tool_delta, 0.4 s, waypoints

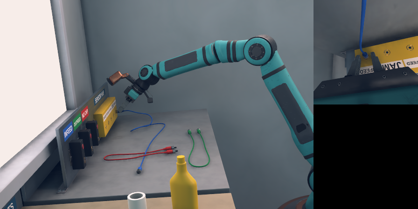R -220 434 1938, -71 70 5, -7 0 -100, 31. Camera 507, -2 22 98, 100 10 0

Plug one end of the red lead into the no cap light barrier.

R509524441483501482500
